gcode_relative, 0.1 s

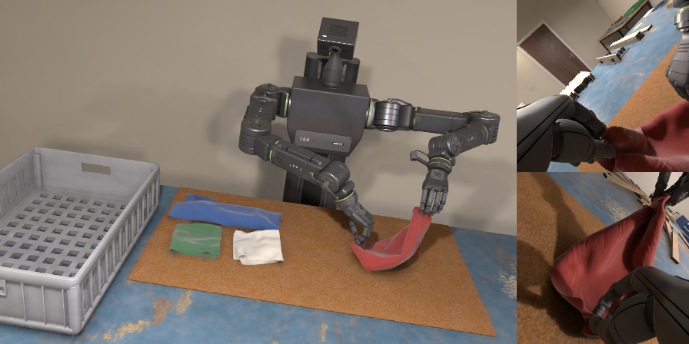R 551 121 51, 0 0 -100, 17 98 0, 0, tips 15 37 102, 17 50 104, 2 38 105, -10 41 102, -24 42 92. L 539 282 162, 25 -7 -97, -93 25 -26, 0, tips 13 -39 105, 17 -54 105, 4 -51 105, -11 -46 102, -24 -48 92. Base. Camera 1856 -92 807, -91 -6 -41, -11 99 10

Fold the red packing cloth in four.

T2 G91 G1 X0.0 Y0.0 Z0.0 A0.0 B0.0 C0.0 S0.0
